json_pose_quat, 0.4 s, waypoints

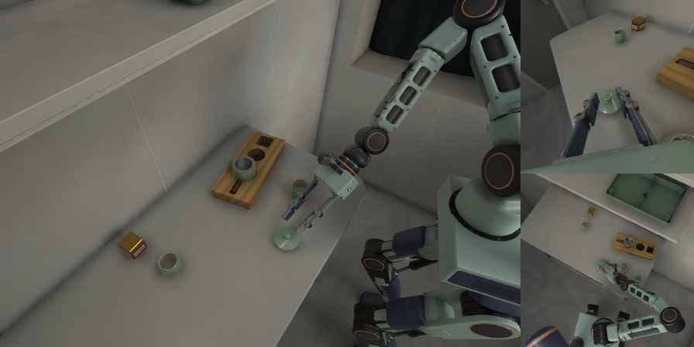R 446 113 72, 46 66 -60, 82 -58 0, 40. Camera 378 553 748, 24 -62 -75, -94 -35 -1
{"arm": {"position": [0.446, 0.113, 0.072], "rotation": [0.207, -0.793, -0.411, -0.399], "gripper": 0.040}}

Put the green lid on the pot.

{"arm": {"position": [0.453, 0.131, 0.039]}}
